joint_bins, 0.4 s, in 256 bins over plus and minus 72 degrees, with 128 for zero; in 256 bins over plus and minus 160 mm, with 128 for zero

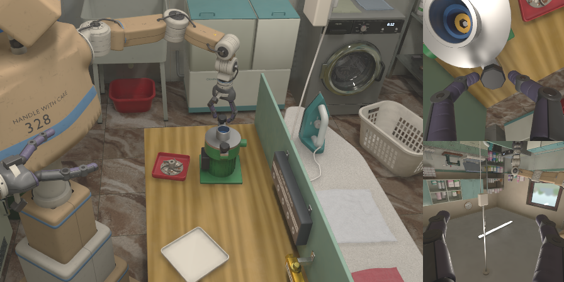R joints 41 65 -1 118 -49 39 0, 364 -210 619, 23 97 -7, -97 24 4, 126, tips 0 -74 146, 0 74 147. L joints 83 68 -97 65 -77 3 89, 348 583 204, 0 0 -100, -100 -3 0, 42, tips 0 30 146, 0 -29 146. Torso joints 702. Base. Camera 926 -704 1226, -34 70 -63, 88 47 5

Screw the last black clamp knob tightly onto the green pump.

128 128 128 128 128 128 128 255 128 128 128 128 128 128 130 128 124 128 129 130 212 82 128 126 128 128 130 128 128 128 128 128
